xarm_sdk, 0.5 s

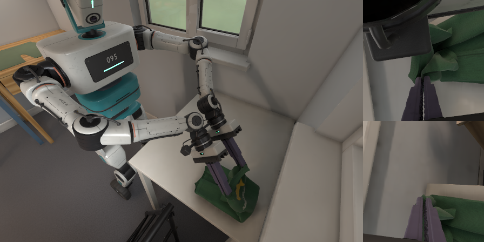R 720 -83 933, 72 -26 -64, -67 0 -75, 5. L 722 47 932, 74 -18 -65, -66 1 -75, 4. Base. Camera 734 -354 1507, -41 57 -72, 82 58 -1
right.set_servo_cartesian([720.1, -83.3, 932.7, -130.7, -10.0, -101.4])
right.set_gripper_position(30)
left.set_servo_cartesian([721.6, 46.6, 932.2, -130.9, -6.5, -98.1])
left.set_gripper_position(25)
base.move(0.0, 0.0, 0.0)

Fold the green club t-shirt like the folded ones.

right.set_servo_cartesian([705.0, -84.4, 919.9, -132.4, -10.4, -101.5])
right.set_gripper_position(0)
left.set_servo_cartesian([706.2, 45.1, 920.9, -132.7, -6.5, -97.8])
left.set_gripper_position(0)
